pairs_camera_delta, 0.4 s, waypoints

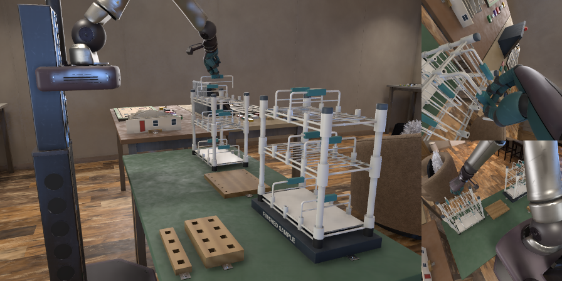R 27 -307 1524, 46 80 38, -37 -21 90, 8, tips 15 35 124, 23 58 126, 6 59 125, -10 42 57, -21 41 52. Base. Camera 481, -1 -97 -23

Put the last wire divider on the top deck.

position x=+2 y=+18 z=+44 rotation rx=+0.0 ry=-0.3 rz=-0.1 grip=-8 thumb thumb_x=+1 thumb_y=+8 thumb_z=-3 index index_x=-1 index_y=-5 index_z=-1 middle middle_x=+0 middle_y=-4 middle_z=-2 ring ring_x=+0 ring_y=+0 ring_z=+0 little little_x=+1 little_y=+0 little_z=+0 | base forward=+0 left=+0 turn_left=+0.0
